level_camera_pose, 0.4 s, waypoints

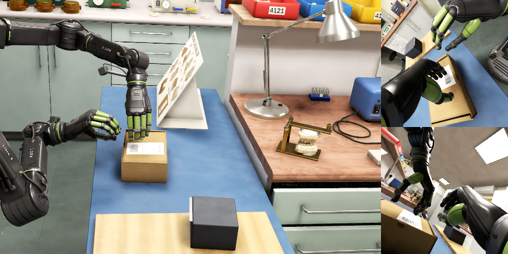R -176 632 1258, 91 40 4, 40 -91 1, 16, tips 15 31 125, 21 62 125, 4 62 125, -12 63 121, -28 64 109. L -132 670 1348, 0 100 7, -16 -7 98, 52, tips 15 -14 125, 21 -81 126, 4 -81 125, -12 -81 122, -27 -83 109. Base. Camera 778, 3 43 90, 100 -8 0
R456658564591540504540409501016t500500500i500500500m500500500r500500500l500500500 L467667587500600507484493598052t500500500i500500500m500500500r500500500l500500500 B500500500

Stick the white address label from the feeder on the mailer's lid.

Rt500499500l499500500 L474659604500600508484492598052m500501500
